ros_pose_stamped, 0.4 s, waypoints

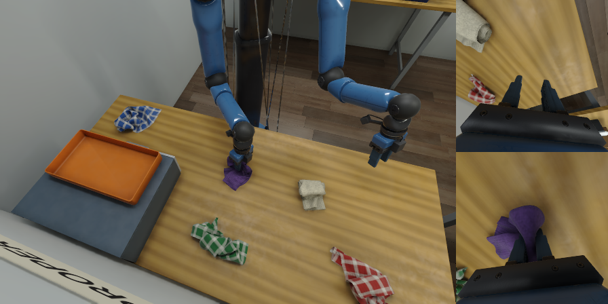R 431 -167 25, 5 -7 -100, -58 81 -8, 20. L 581 308 173, 25 5 -97, -28 96 -2, 41. Base. Camera 900 -262 885, -54 5 -84, 16 99 -4
right_pose: {position: {x: 0.4313, y: -0.1667, z: 0.0246}, orientation: {x: -0.304, y: 0.952, z: -0.039, w: 0.013}}
right_gripper: {position: 0.0195}
left_pose: {position: {x: 0.5812, y: 0.3076, z: 0.1726}, orientation: {x: -0.140, y: 0.982, z: 0.007, w: 0.127}}
left_gripper: {position: 0.0409}
base: {forward: 0.0000, left: 0.0000, turn_left: 0.000}

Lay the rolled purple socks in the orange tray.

right_pose: {position: {x: 0.4333, y: -0.1729, z: 0.0470}, orientation: {x: -0.304, y: 0.952, z: -0.044, w: 0.017}}
right_gripper: {position: 0.0139}
left_pose: {position: {x: 0.5814, y: 0.3076, z: 0.1725}, orientation: {x: -0.140, y: 0.982, z: 0.007, w: 0.127}}
base: {forward: 0.0000, left: -0.0001, turn_left: 0.000}
